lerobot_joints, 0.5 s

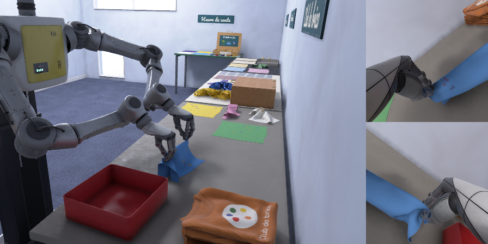R joints 41 22 -62 96 0 -77 75, 672 -20 92, 20 0 -98, 98 0 20, 0, tips 17 43 134, 27 55 136, 3 51 135, -11 51 131. L joints 57 54 -92 107 7 -59 102, 671 195 92, 20 0 -98, -98 -1 -20, 0, tips 18 -45 134, 25 -52 135, 8 -54 136, -11 -52 132. Torso joints 782. Base. Camera 1042 -972 586, -30 90 -33, 95 32 3
{"right_j1.pos": 40.8, "right_j2.pos": 22.1, "right_j3.pos": -62.1, "right_j4.pos": 95.7, "right_j5.pos": -0.3, "right_j6.pos": -76.9, "right_j7.pos": 74.6, "right_grip.pos": 0, "right_thumb_x.pos": 17.3, "right_thumb_y.pos": 42.8, "right_thumb_z.pos": 133.6, "right_index_x.pos": 27.0, "right_index_y.pos": 54.8, "right_index_z.pos": 135.7, "right_middle_x.pos": 3.4, "right_middle_y.pos": 51.3, "right_middle_z.pos": 135.0, "right_ring_x.pos": -11.4, "right_ring_y.pos": 50.5, "right_ring_z.pos": 131.3, "left_j1.pos": 57.4, "left_j2.pos": 53.9, "left_j3.pos": -91.6, "left_j4.pos": 106.7, "left_j5.pos": 7.4, "left_j6.pos": -59.2, "left_j7.pos": 101.9, "left_grip.pos": 0, "left_thumb_x.pos": 17.6, "left_thumb_y.pos": -45.0, "left_thumb_z.pos": 134.4, "left_index_x.pos": 25.0, "left_index_y.pos": -51.8, "left_index_z.pos": 135.0, "left_middle_x.pos": 8.1, "left_middle_y.pos": -54.1, "left_middle_z.pos": 136.3, "left_ring_x.pos": -11.3, "left_ring_y.pos": -51.7, "left_ring_z.pos": 131.5, "t1.pos": 781.7, "forward.pos": 0.0, "left.pos": 0.0, "turn_left.pos": 0.0}

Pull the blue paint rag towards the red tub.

{"right_j1.pos": 35.1, "right_j2.pos": 22.5, "right_j3.pos": -65.3, "right_j4.pos": 99.0, "right_j5.pos": -10.9, "right_j6.pos": -76.5, "right_j7.pos": 78.5, "right_grip.pos": 0, "right_thumb_x.pos": 20.7, "right_thumb_y.pos": 73.4, "right_thumb_z.pos": 118.5, "right_index_x.pos": 20.4, "right_index_y.pos": 37.1, "right_index_z.pos": 127.4, "right_middle_x.pos": 5.3, "right_middle_y.pos": 41.9, "right_middle_z.pos": 129.8, "right_ring_x.pos": -11.4, "right_ring_y.pos": 51.0, "right_ring_z.pos": 131.5, "left_j1.pos": 51.0, "left_j2.pos": 54.1, "left_j3.pos": -92.0, "left_j4.pos": 109.4, "left_j5.pos": -5.0, "left_j6.pos": -63.0, "left_j7.pos": 107.1, "left_grip.pos": 0, "left_thumb_x.pos": 21.1, "left_thumb_y.pos": -77.5, "left_thumb_z.pos": 118.2, "left_index_x.pos": 20.0, "left_index_y.pos": -34.6, "left_index_z.pos": 126.6, "left_middle_x.pos": 5.7, "left_middle_y.pos": -42.0, "left_middle_z.pos": 130.3, "left_ring_x.pos": -11.3, "left_ring_y.pos": -51.7, "left_ring_z.pos": 131.5, "t1.pos": 780.2, "forward.pos": 0.0, "left.pos": -0.1, "turn_left.pos": 0.0}
